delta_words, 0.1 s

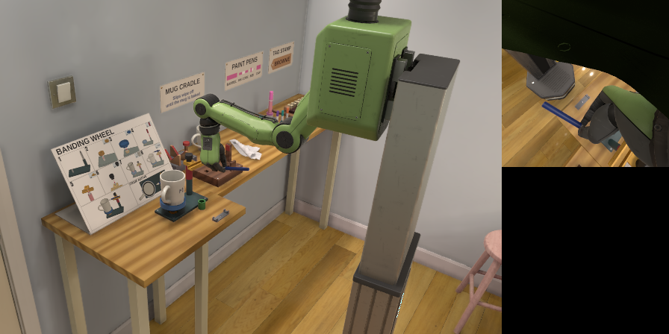R -53 736 1367, 34 82 47, -24 56 -80, 0, tips 15 37 124, 16 55 126, 7 45 63, -10 43 55. Base. Camera 892, 2 47 88, 100 -5 0

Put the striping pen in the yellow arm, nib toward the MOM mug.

R left 14 up 2 near 3 tipnear 3 ccw 9 tipright 1t502515494i502484494m500500500r500500500 B500500500
